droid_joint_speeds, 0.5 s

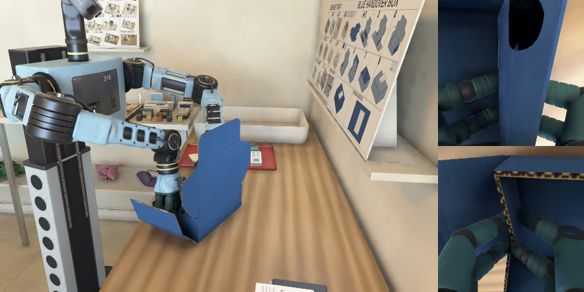R joints 95 30 -115 106 77 -72 -4, 449 -114 48, 15 -13 -98, 11 99 -11, 0, tips 19 -1 129, 19 15 132, -19 6 128, -19 -8 129. L joints 78 28 -102 87 76 -78 -33, 485 127 1, 2 12 -99, 10 99 12, 6, tips 19 5 108, 19 -17 107, -19 -18 107, -19 4 107. Torso joints 689. Base. Camera 932 -854 592, -39 85 -35, 91 42 1

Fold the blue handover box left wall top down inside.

[0.00, 0.00, 0.00, 0.00, 0.00, 0.00, 0.00, 0.43, 0.000, -0.070, -0.006, 0.000, 0.034, -0.018, 0.000, 0.055, -0.009, 0.000, -0.063, -0.009, -0.01, -0.01, 0.00, -0.01, -0.01, 0.01, 0.00, 1.00, 0.000, -0.003, -0.001, 0.000, 0.007, -0.003, 0.000, 0.007, -0.004, 0.000, -0.006, -0.005, 0.000, 0.000, 0.000, 0.000]
